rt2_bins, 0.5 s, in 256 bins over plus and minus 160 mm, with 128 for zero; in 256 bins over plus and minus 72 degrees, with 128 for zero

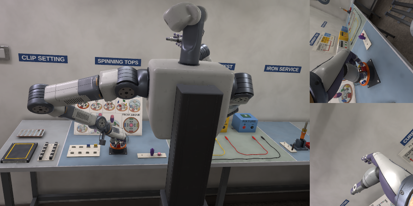R 570 -32 1430, 50 86 11, 86 -51 8, 96, tips 15 -12 123, 21 106 124, 4 106 125, -13 107 122, -28 104 102. L 386 242 860, 46 -2 -89, -9 99 -7, 12, tips 15 -28 125, 16 -66 126, 6 -43 72, -10 -41 64, -21 -39 58. Base. Camera -884 260 1594, 92 -14 -35, -13 -99 8

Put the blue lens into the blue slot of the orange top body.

0 128 128 128 128 128 128 0 128 128 128 128 128 128 128 128 128 128 128 128 128 128 128 129 132 141 128 128 128 221 128 128 128 127 128 128 128 128 129 128 128 129 128 128 129 128 128 128
